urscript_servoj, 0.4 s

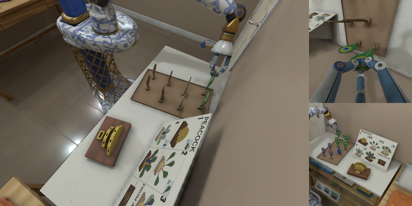R joints -11 67 -3 41 -32 73 -48, 725 -14 165, 13 -52 -84, 40 80 -44, 0, tips 0 -5 145, 6 3 146, -9 6 146. Torso joints 563. Base. Camera 687 -589 669, -22 47 -85, 87 48 4
servoj([-0.1969, 1.1694, -0.0445, 0.7095, -0.5500, 1.2737, -0.8385])
rq_move(255)
set_thumb([0.000, -0.005, 0.145])
set_index([0.006, 0.003, 0.146])
set_middle([-0.009, 0.006, 0.146])
set_torso([0.563])
set_base([0.000, 0.000, 0.0000])

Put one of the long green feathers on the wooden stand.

servoj([-0.1712, 0.9993, -0.0632, 0.9856, -0.5746, 1.1140, -0.8019])
rq_move(173)
set_thumb([0.000, 0.024, 0.122])
set_index([-0.029, -0.017, 0.108])
set_middle([0.029, -0.017, 0.108])
